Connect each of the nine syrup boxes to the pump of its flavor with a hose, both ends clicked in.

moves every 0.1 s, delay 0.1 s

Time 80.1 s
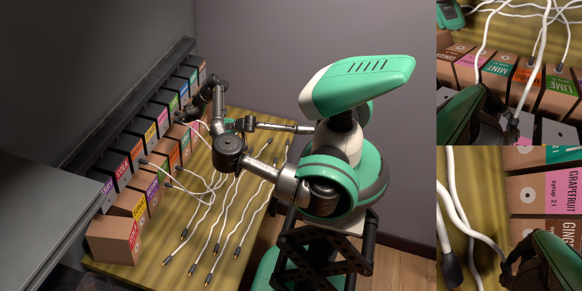C543 R509807604504574568400502504003t515535624i515561625m506544567r491540559l479539554e615772565 L461738540410537475480417449004t515466624i515440625m506455562r490457556l478458551e505705462

R498491501502481494500i503481493m500500497r499501498l500501498 L504489491t503471487i506530486
R497491499502480494500 L503493494t504467484i507533483
R494490496503480495500m500501498 L503496496t502474489i505527488r499499499
R493490495503480495500t503523491i504477490r500502499l500501499 L502497497t501482493i503520492m500500499
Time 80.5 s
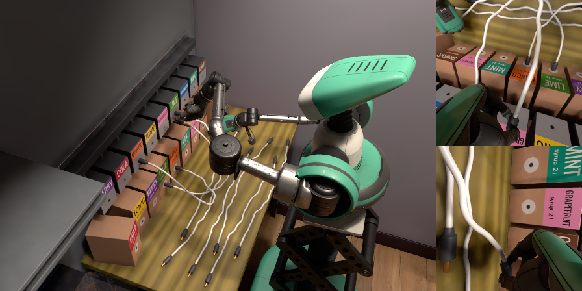C543 R507803604492571570403511479003t515535624i515561625m506544564r490541557l479540552e618765574 L462734537410537475480417449003t515465624i515440625m506455562r490457556l478458551e503704458

R493491497503479496500t503522492i504478491m500501498 L502498496
R494492501503479496500t503523491i504477490m500500499l500501499 L501497496i504520492m501500500
R495494504503480497500t503527489i505473488r500501499 L500497494m500500501
R495495503503480497500t504531486i506469485 L500497495500501500500
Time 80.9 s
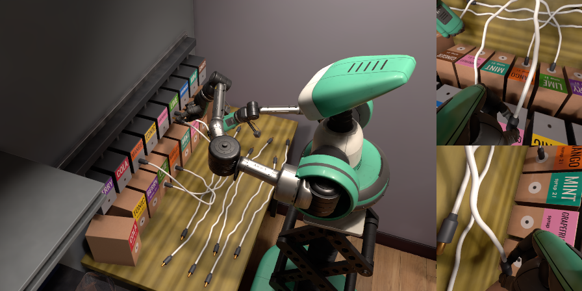C543 R504799603477569569414518453003t515535624i515561625m507545562r490542556l478542551e619757582 L463733535410537475480417449004t515466624i516439626m507455562r489456555l478458551e503703456

R494497499503480497500t504530487i506471486 L501499496
R493496492503480497500t504530486i506469485 L502502500
R491495484503479498500t505534483i507466482 L502506503
R488494477503479498500t504530486i506470485 L503509508
